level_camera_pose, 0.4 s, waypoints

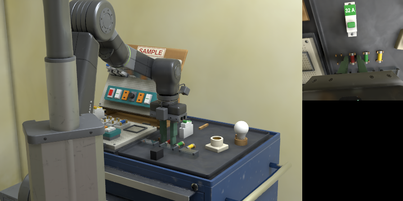R 43 528 1458, 0 100 0, 81 0 -59, 24. Base. Camera 547, -1 26 96, 100 2 0
R511632615500600500581500441024 B500500500

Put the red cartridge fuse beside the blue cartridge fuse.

R511632615500600500581500441000
